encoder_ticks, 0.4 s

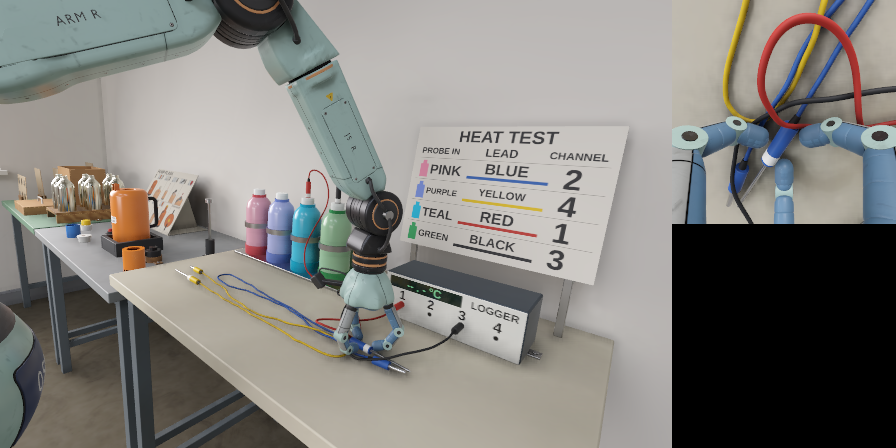R joints 12 52 89 3 32 -21, 516 -118 2, 0 0 -100, 99 11 0, 32, tips 0 -24 132, 21 12 132, -21 12 133. Torso joints 282. Base. Camera 97 -516 345, 63 75 -20, 77 -64 6
2186,2637,3066,2081,2409,1814,32,0,-24,132,21,12,132,-21,12,133,282,0,0,2048

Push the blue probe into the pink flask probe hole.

2186,2639,3066,2080,2406,1815,22,0,-20,133,17,10,132,-15,9,133,282,0,0,2048
